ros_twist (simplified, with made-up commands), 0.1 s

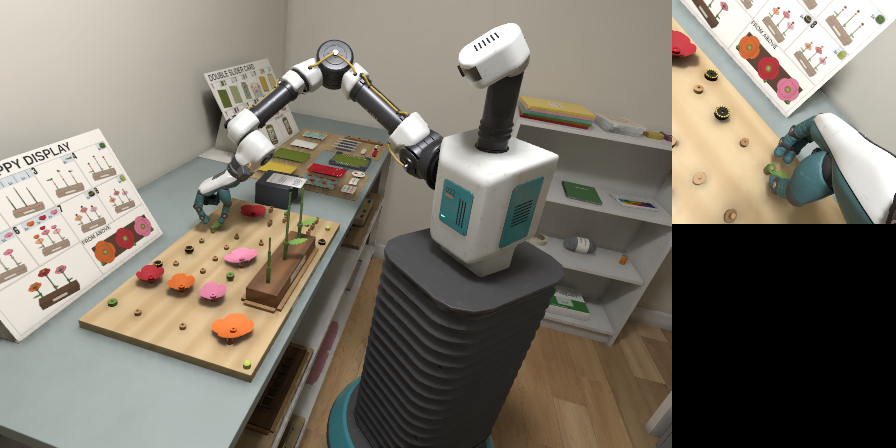R 516 -423 63, 4 3 -100, 89 -46 2, 22, tips 15 28 125, 23 66 126, 6 65 126, -9 40 66, -21 39 59. Base. Camera 781 533 618, -49 -72 -49, -85 51 11

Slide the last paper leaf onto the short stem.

twist: {linear: {x: 0.003, y: -0.003, z: -0.078}, angular: {x: 0.34, y: -0.39, z: 0.11}}
gripper: {position: 0.022}
thumb: {thumb_x: 0.000, thumb_y: 0.000, thumb_z: 0.000}
index: {index_x: 0.000, index_y: 0.000, index_z: 0.000}
middle: {middle_x: 0.000, middle_y: 0.000, middle_z: 0.000}
ring: {ring_x: 0.000, ring_y: 0.000, ring_z: 0.000}
little: {little_x: 0.000, little_y: 0.000, little_z: 0.000}
cmd_vel: {linear: {x: 0.000, y: 0.000}, angular: {z: 0.00}}
